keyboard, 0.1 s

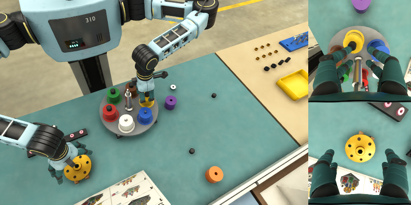R -249 696 167, 0 100 0, 62 0 78, 112, tips 18 -66 131, 19 66 131, -19 66 131, -19 -66 131. L 2 645 441, 1 100 2, 29 2 -96, 33, tips 19 25 131, 19 -25 131, -19 -24 131, -19 24 131. Base. Camera 783, 6 84 53, 100 -7 0

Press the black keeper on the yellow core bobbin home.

R> x1 L> f3
